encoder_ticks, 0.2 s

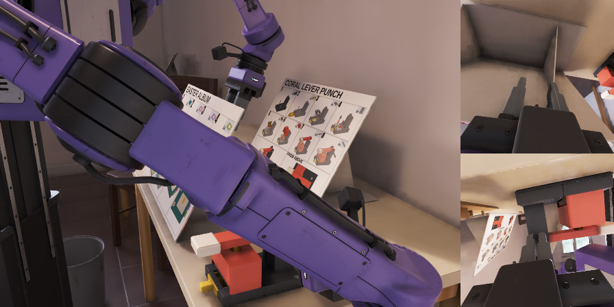R joints 70 26 63 46 25 -105 84, 483 -110 866, -48 82 -30, -86 -50 0, 7. L joints 144 39 19 127 -21 -63 80, 326 197 993, -35 -20 -91, 50 -87 0, 37. Torso joints 819. Base. Camera 470 -656 1190, -15 94 -30, 99 16 -1
2843,2339,2770,2567,2336,851,3008,7,3692,2492,2260,3494,1806,1334,2964,37,819,0,0,2048

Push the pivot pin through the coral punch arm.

2847,2342,2767,2586,2328,872,3000,0,3692,2492,2260,3494,1806,1334,2964,37,819,0,0,2048
